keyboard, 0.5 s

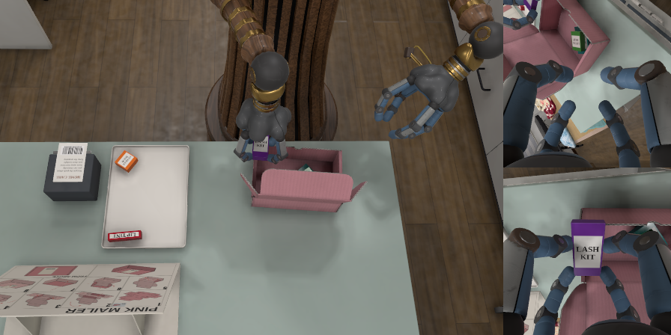R 61 1074 521, -2 99 -16, 67 -11 -74, 55, tips 0 -38 178, 37 4 177, 3 37 178, -36 -3 177. L 392 1005 562, -60 71 -38, 5 50 87, 60, tips 0 40 179, 40 0 179, 0 -40 179, -40 0 179. Base. Camera 2040, 3 92 40, 100 -4 0

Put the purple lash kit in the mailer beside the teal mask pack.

R> d50 f66 s44 i8 x15
